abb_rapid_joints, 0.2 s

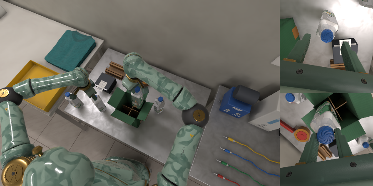R joints 109 19 -87 84 143 -121 53, 494 -65 1148, 0 0 -100, -82 57 0, 32. L joints 100 43 -103 101 120 -94 50, 479 206 987, -1 -1 -100, 58 81 -2, 60. Torso joints 360. Base. Camera 156 -168 1887, 39 10 -91, 20 -98 -2
T_ROB_R: MoveAbsJ [108.7,18.8,-87.0,84.2,143.0,-121.5,53.1], vmax, fine, tool0;
T_ROB_R: g_MoveTo 31.6;
T_ROB_L: MoveAbsJ [99.6,42.6,-103.0,100.9,119.8,-94.3,50.5], vmax, fine, tool0;
T_ROB_L: g_MoveTo 60.2;
Set_torso [360.3];
Set_base [0.0,0.0,0.0];

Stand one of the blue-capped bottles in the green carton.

T_ROB_R: MoveAbsJ [105.2,20.2,-87.0,85.6,138.9,-119.5,51.6], vmax, fine, tool0;
T_ROB_R: g_MoveTo 24.7;
T_ROB_L: MoveAbsJ [99.6,42.7,-103.0,101.1,119.7,-94.2,50.5], vmax, fine, tool0;
Set_base [0.0,-0.1,0.0];
